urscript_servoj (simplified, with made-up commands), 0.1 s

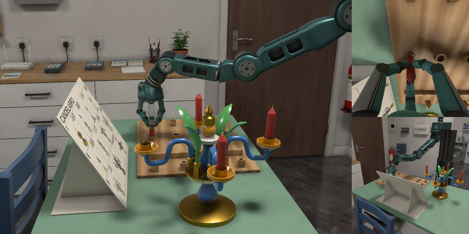R joints -16 54 44 -10 -60 -164, 690 162 74, 0 0 -100, -100 -4 0, 13, tips 0 -13 151, 12 7 152, -16 9 152. Torso joints 716. Base. Camera -23 1344 571, 44 -84 -32, -89 -46 -1
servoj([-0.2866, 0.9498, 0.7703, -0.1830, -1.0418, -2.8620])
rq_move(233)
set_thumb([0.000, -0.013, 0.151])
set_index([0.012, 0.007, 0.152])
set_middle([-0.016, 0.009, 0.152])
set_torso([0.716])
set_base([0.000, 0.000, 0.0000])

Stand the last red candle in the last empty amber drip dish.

servoj([-0.2867, 0.9501, 0.7879, -0.1813, -1.0591, -2.8656])
set_thumb([0.000, 0.010, 0.137])
set_index([-0.017, -0.010, 0.128])
set_middle([0.013, -0.008, 0.130])
